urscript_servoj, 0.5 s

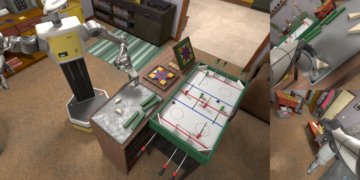R joints 90 115 -55 134 -85 89 -113, 376 -368 437, -1 0 -100, 91 -42 0, 104, tips 9 -10 133, 25 112 135, 7 113 135, -11 113 131. L joints -17 48 -10 136 13 -75 51, 421 418 41, 1 0 -100, -96 -28 -1, 55, tips 13 -15 134, 26 -86 135, 7 -87 135, -11 -44 71. Torso joints 747. Base. Camera 1293 -21 1129, -56 30 -77, 46 89 0
servoj([1.5731, 2.0041, -0.9535, 2.3390, -1.4890, 1.5598, -1.9641]) # right
rq_move(0) # right
set_thumb([0.009, -0.010, 0.133]) # right
set_index([0.025, 0.112, 0.135]) # right
set_middle([0.007, 0.113, 0.135]) # right
set_ring([-0.011, 0.113, 0.131]) # right
servoj([-0.3021, 0.8403, -0.1789, 2.3650, 0.2299, -1.3016, 0.8955]) # left
rq_move(120) # left
set_thumb([0.013, -0.015, 0.134]) # left
set_index([0.026, -0.086, 0.135]) # left
set_middle([0.007, -0.087, 0.135]) # left
set_ring([-0.011, -0.044, 0.071]) # left
set_torso([0.747])
set_base([0.000, 0.000, 0.0000])

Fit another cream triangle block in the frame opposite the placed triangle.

servoj([-0.3101, 0.8184, -0.1965, 2.3308, 0.2004, -1.2655, 0.8865]) # left
rq_move(119) # left
set_thumb([0.013, -0.016, 0.134]) # left
set_index([0.026, -0.086, 0.136]) # left
set_middle([0.007, -0.086, 0.135]) # left
set_ring([-0.011, -0.043, 0.070]) # left
